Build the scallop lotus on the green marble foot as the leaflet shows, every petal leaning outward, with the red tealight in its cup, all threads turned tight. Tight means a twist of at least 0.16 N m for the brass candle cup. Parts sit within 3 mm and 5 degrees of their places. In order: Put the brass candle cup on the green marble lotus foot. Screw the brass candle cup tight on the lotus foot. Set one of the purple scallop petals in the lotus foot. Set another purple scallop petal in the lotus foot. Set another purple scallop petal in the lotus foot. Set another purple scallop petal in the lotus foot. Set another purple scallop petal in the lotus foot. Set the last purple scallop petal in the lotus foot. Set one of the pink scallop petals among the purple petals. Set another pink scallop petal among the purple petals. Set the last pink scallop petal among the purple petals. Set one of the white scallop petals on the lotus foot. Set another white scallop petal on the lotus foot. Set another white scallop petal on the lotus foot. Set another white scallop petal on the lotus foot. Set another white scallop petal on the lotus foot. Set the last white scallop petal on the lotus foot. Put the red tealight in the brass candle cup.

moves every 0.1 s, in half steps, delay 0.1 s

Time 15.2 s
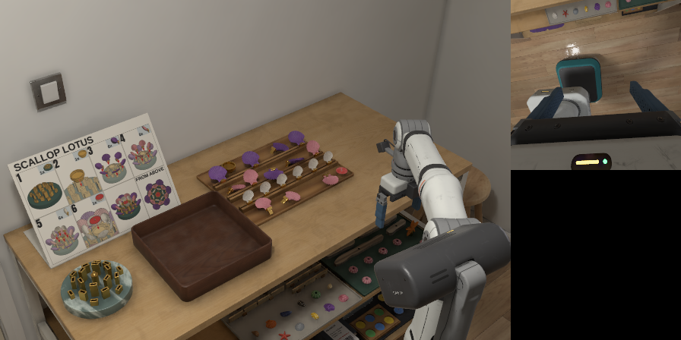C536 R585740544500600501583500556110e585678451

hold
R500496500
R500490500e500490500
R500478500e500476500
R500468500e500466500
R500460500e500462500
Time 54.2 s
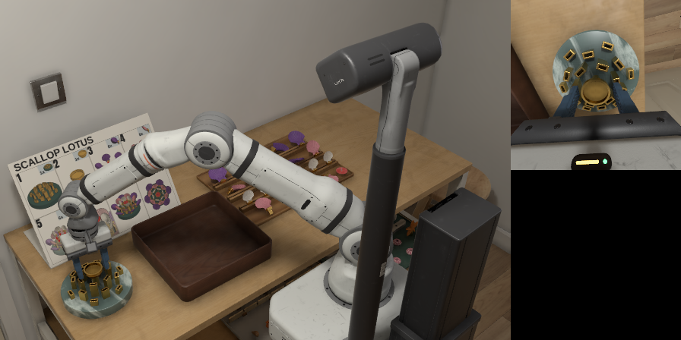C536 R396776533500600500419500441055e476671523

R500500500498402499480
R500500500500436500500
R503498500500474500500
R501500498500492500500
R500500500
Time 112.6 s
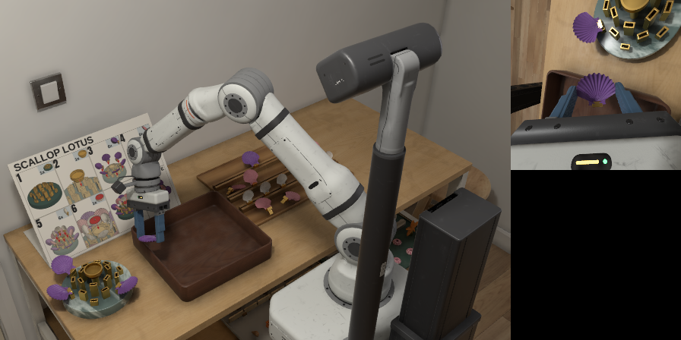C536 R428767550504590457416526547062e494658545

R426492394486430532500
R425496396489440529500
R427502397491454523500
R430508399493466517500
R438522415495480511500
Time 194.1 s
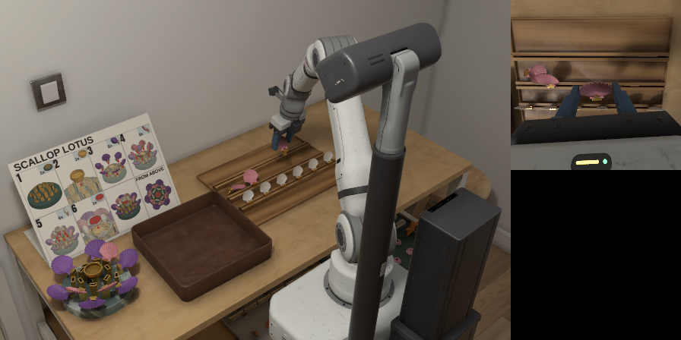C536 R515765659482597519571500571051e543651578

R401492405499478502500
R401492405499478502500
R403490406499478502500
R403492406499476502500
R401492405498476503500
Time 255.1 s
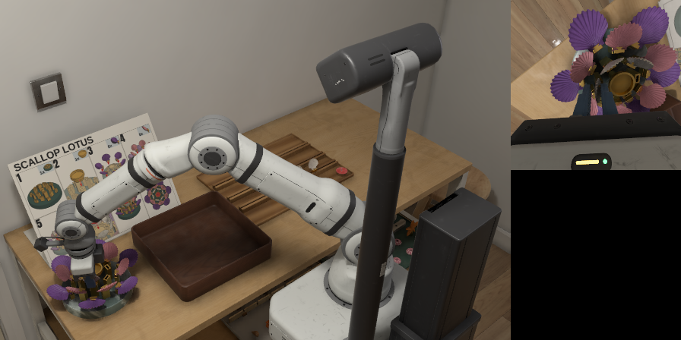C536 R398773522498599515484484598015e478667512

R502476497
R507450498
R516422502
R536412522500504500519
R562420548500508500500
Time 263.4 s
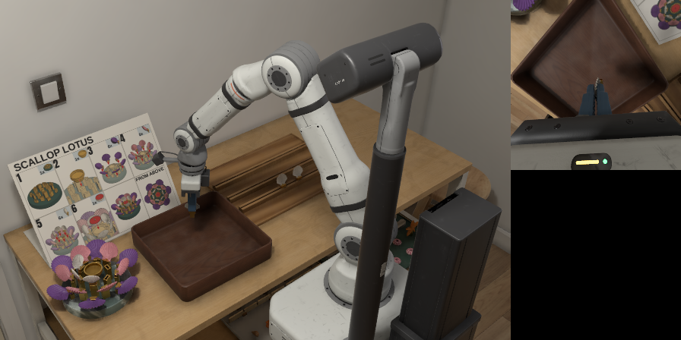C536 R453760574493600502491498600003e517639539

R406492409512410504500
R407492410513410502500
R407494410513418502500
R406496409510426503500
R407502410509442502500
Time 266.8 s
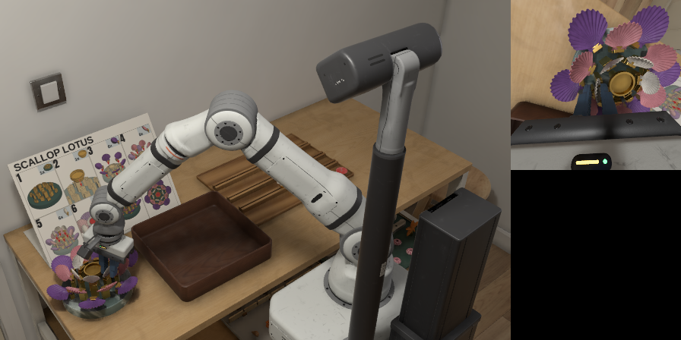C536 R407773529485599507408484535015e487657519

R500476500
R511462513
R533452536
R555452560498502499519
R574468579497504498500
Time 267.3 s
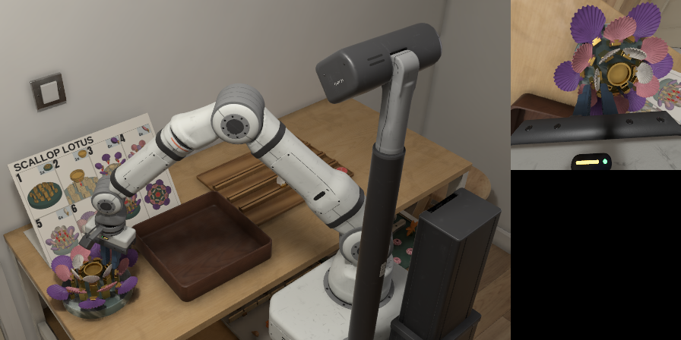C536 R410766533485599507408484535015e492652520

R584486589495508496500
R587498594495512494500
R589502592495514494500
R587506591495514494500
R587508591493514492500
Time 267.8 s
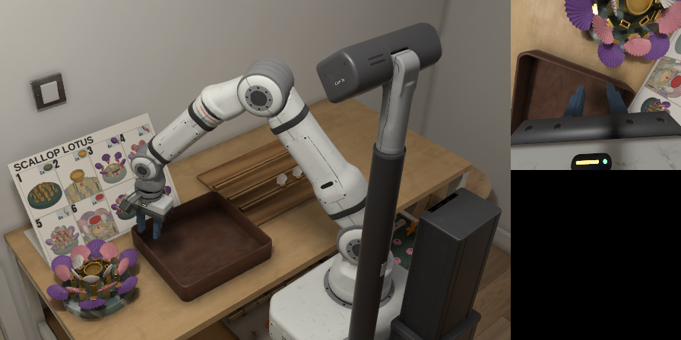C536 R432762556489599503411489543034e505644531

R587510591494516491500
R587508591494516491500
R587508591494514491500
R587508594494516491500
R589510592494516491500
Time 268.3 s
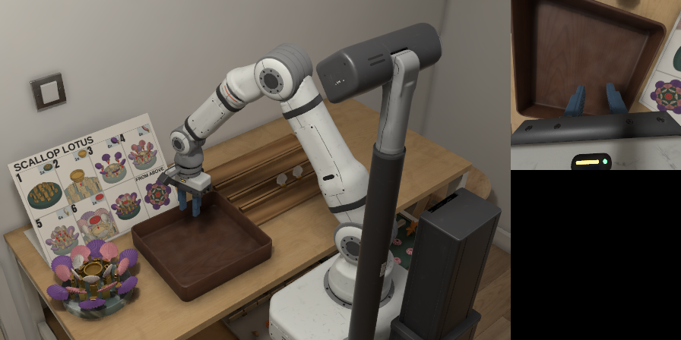C536 R456764580496600498417497556034e514642544

R587508591496516492500
R587508591496514492500
R586508593494514491500
R586510593495516489500
R586508593497516490500
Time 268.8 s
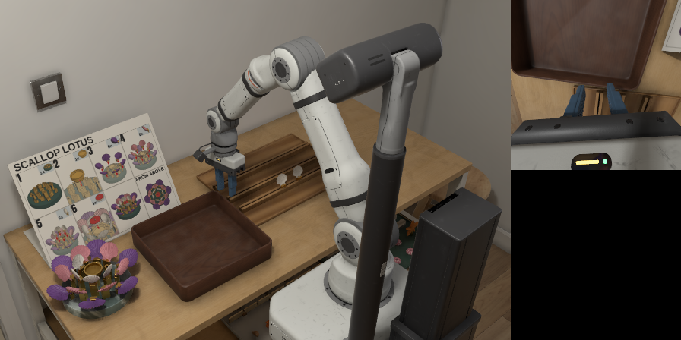C536 R480767605502600492426507567034e522645558

R587508591497514490500
R586508593497512490500
R584510592498512493500
R579512585499508494500
R568514572501504496500
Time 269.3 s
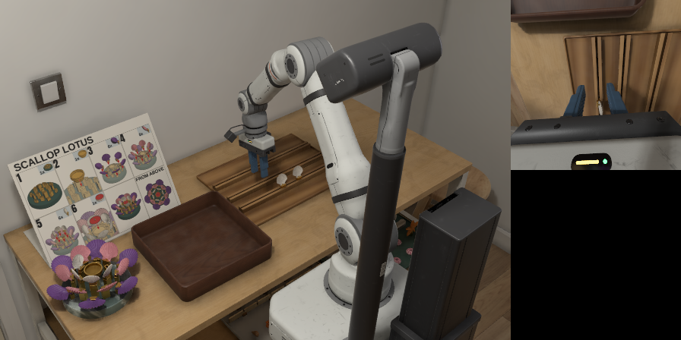C536 R503769630508599488436515576034e530652573

R551516555500502497500
R532518534
R518516516
R506508505
hold
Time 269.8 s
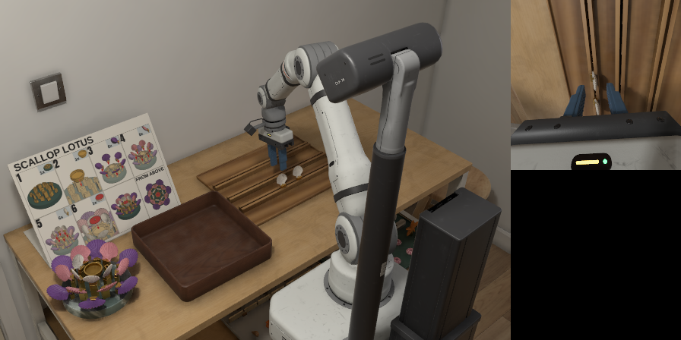C536 R516774642510599487438517577034e534658582

hold
hold
hold
R498500499
hold
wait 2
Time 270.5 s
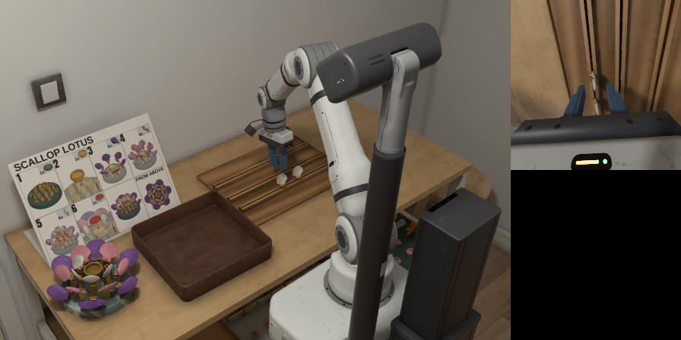C536 R516774642510599487438516577034e534658582

R503514500500500500488
R507530498
R508540496
R505540496
R504534495
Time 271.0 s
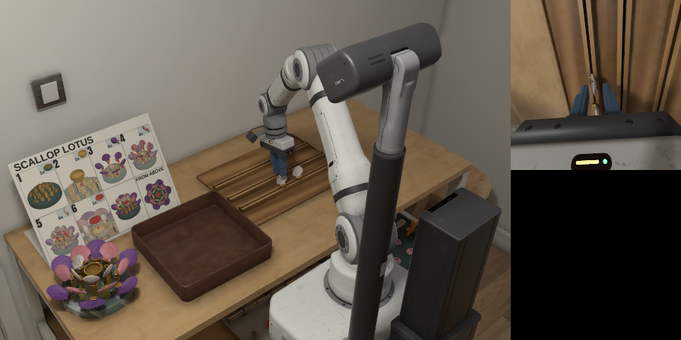C536 R517780642510599487438516577022e534660584

R502524497
R502512497
R501504498
hold
R500500500501500498478
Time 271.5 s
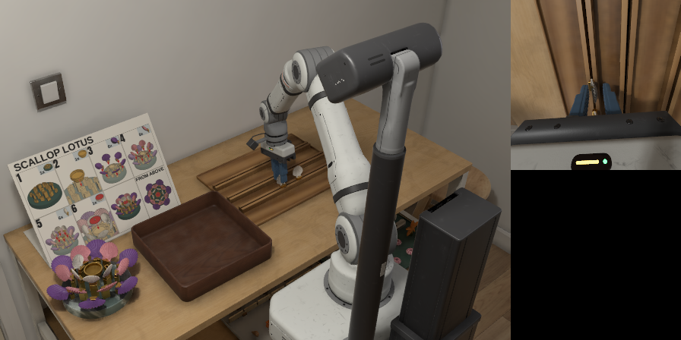C536 R517785641510599487438516577022e533663586

R500500500
hold
hold
hold
hold
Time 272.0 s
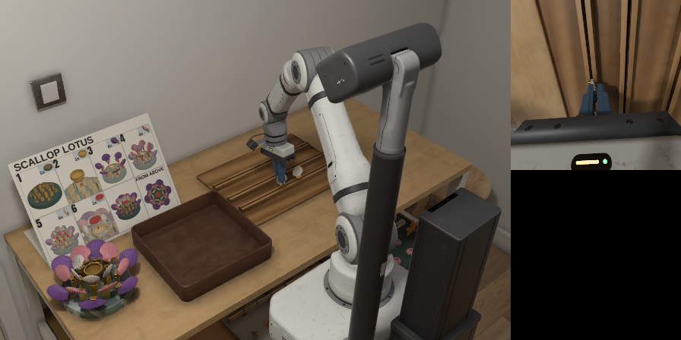C536 R517785641511599487438517577003e533663586

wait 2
R502484501
R500468500
R496452495
R485446484
R457454461500504500500
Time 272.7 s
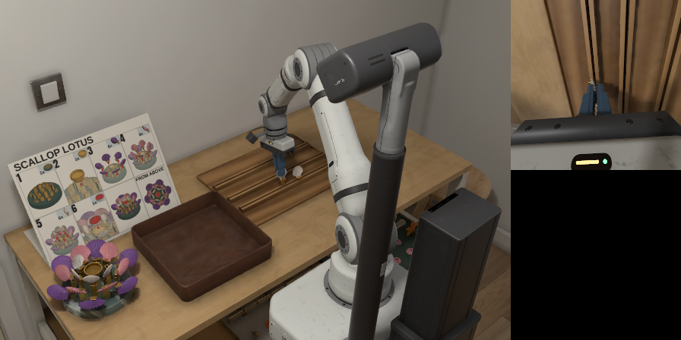C536 R517778641511599488438516577003e534660583

R429466435500510500500
R412478421502520501500
R407486414502530501500
R406490411502540501500
R403492412504546501500
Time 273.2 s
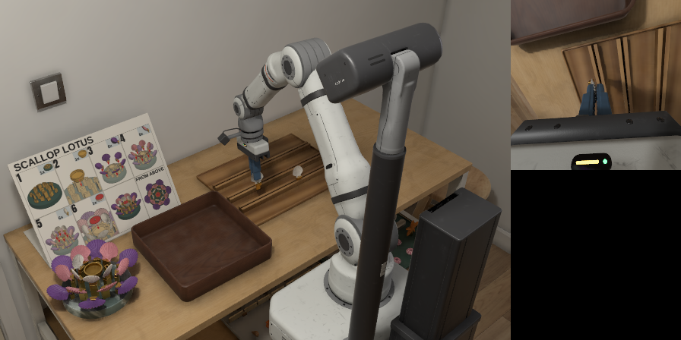C536 R496771622508599488453515587003e527651571

R403490412504550501500
R405490413502550501500
R404490415500550503500
R402492413500550503500
R403492412499550502500
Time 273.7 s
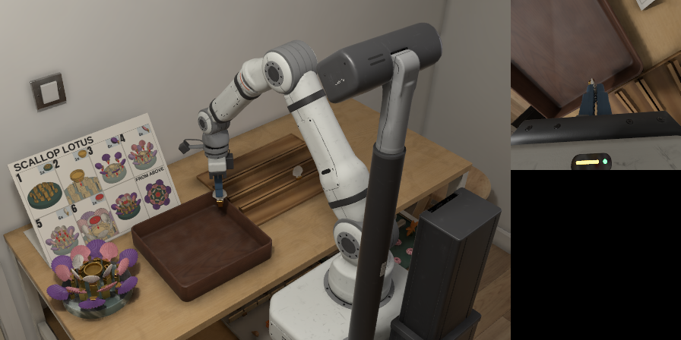C536 R470768599502599488496512599003e517647558

R403490412499550502500
R404490415499550502500
R402490413499550502500
R402492413499550502500
R402492413496548502500
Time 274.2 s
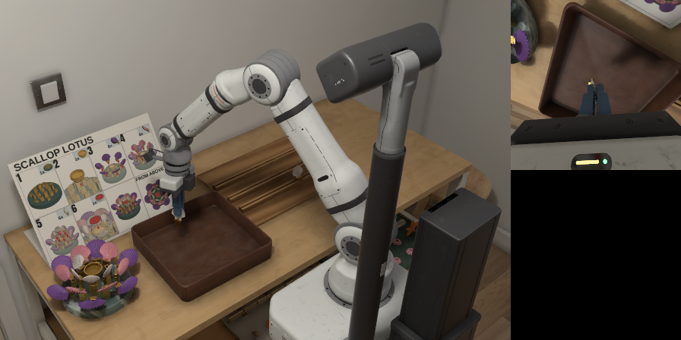C536 R444766575496599488541512590003e507647546

R402492413496548502500
R401490415496546502500
R404492415496540502500
R407494417496532502500
R417500427499520502500
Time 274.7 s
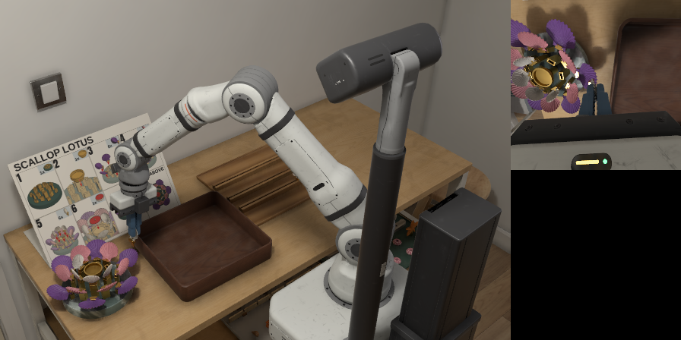C536 R418763552490599488573515567003e496652535

R432508440499510502500
R458518462
R482522484
R495514496
hold
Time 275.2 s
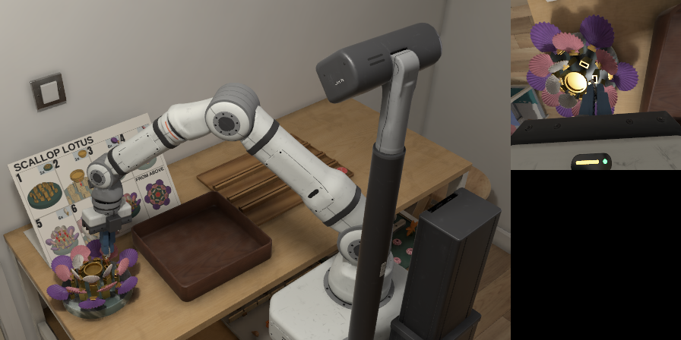C536 R405767541489599488577516561003e487659530

hold
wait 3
R502500501
hold
hold
hold
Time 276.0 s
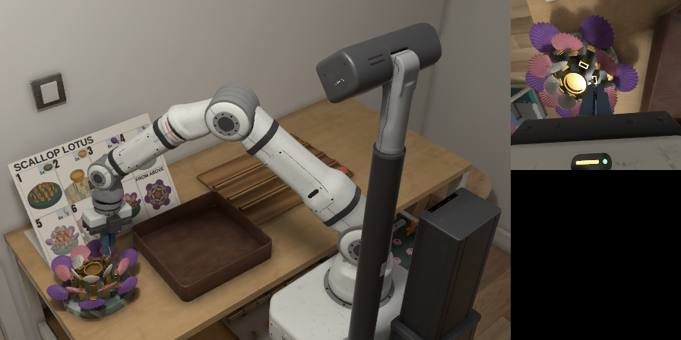C536 R405767541489599488577516561003e487659530

R501502498
R504506498
R504510498500500497500
R500510500
R498510499
R500510500
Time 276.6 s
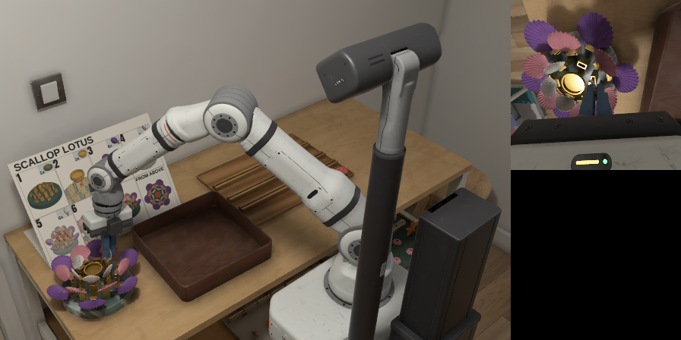C536 R405769541490599488578515561003e486660530

R502512501
R502512501
R501512498
R501512498
R501508498
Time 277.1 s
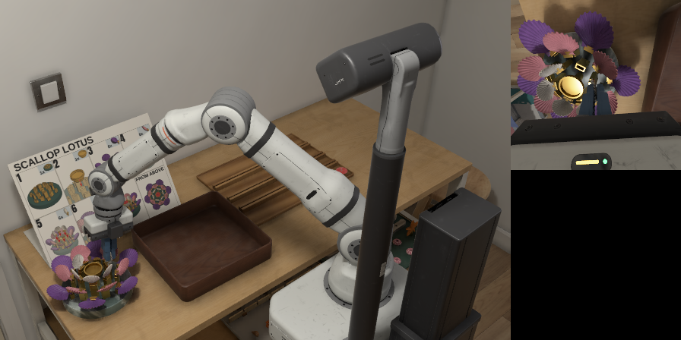C536 R405772541490599488578516561003e485661530

R501504498
hold
hold
R501502498500500500512
hold
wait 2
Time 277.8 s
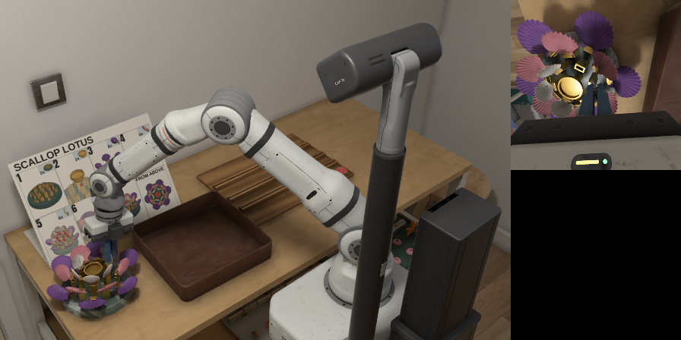C536 R406773541489599488578516561008e485661530

hold
hold
R500490500
R502472501
R513450512
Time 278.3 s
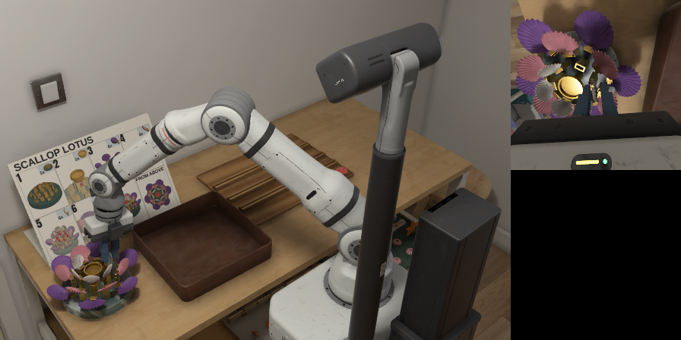C536 R406773541490599488578516561015e485661530

R534432532500502500500
R559432555500506497519
R580452576498514496500
R594476589498522493500
R599492592497532490500
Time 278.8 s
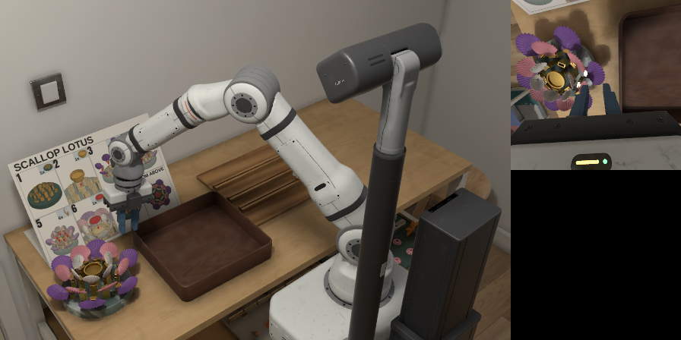C536 R420757554490599488582515555027e497650534

R601500592495538489500
R601508592497542488500
R600512593499544487500
R599514592499546487500
R599514592499546487500
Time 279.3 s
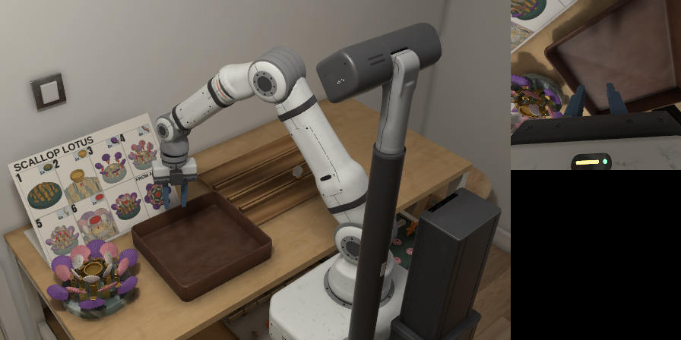C536 R447759579495599487598507521034e510645544

R601516592499544487500
R601516592499544487500
R600514593501546486500
R600514593502546487500
R599516592502544487500
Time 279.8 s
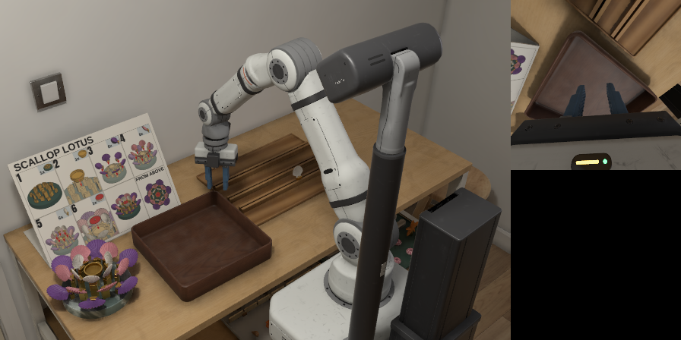C536 R474762604501599487598496479034e519645556

R599516592502544487500
R599516595504544488500
R600516593504544488500
R600516593504544488500
R600516593504540488500
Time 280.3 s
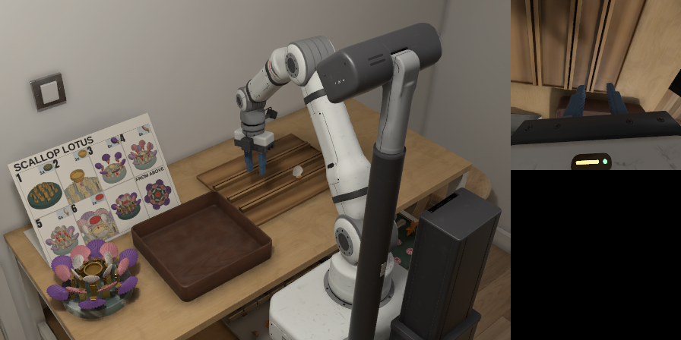C536 R501766628506599487580487441034e529650570

R599516592503534490500
R591518586503526492500
R580520576504516495500
R561522555502506497500
R538522533501502498500
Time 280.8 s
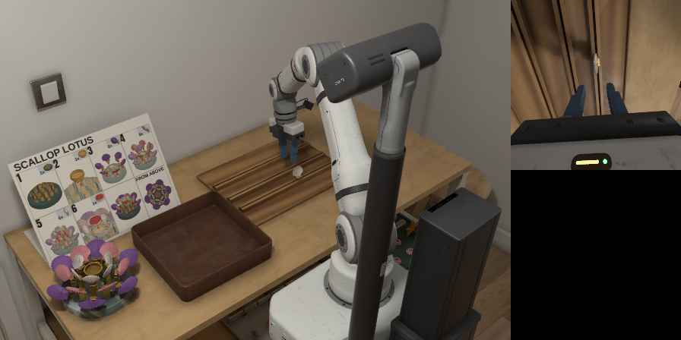C536 R526771650509599487562484423034e539659584

R518518516
hold
hold
hold
R500500500
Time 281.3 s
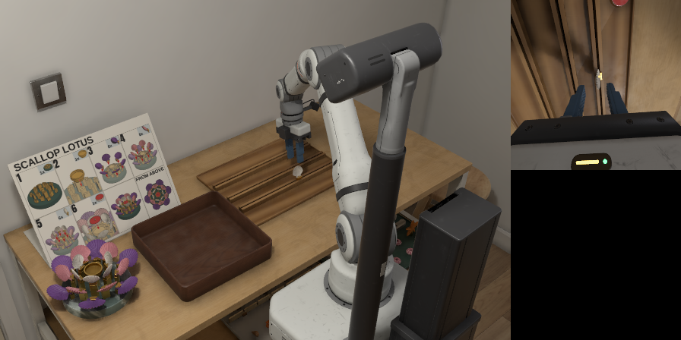C536 R529774653510599487562484423034e541662588

R500502500501500498488
R502516497
R504530495
R506538495
R505540494
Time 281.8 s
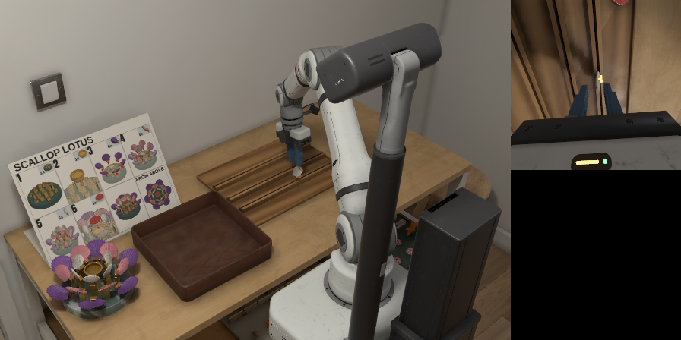C536 R530778653511599488562484423022e541663589

R504532495
R502522497
R502512497
R501506498
hold
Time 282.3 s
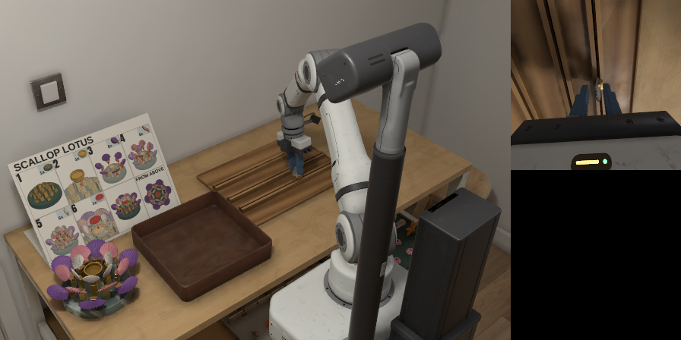C536 R531785652511599488562484423022e540666591

hold
R500498500500500500478
hold
hold
hold
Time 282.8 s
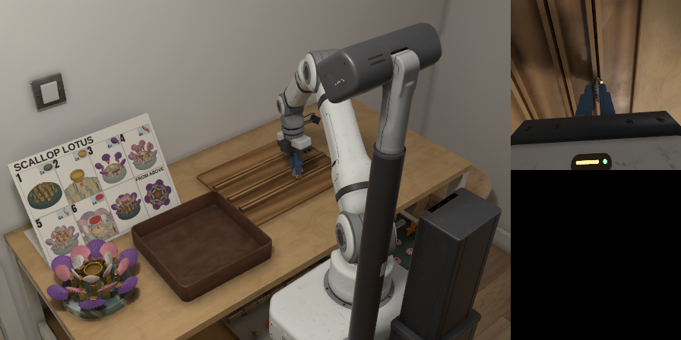C536 R531785652511599488562484423005e540666591

hold
hold
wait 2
R500484500
R498468499
R493452492
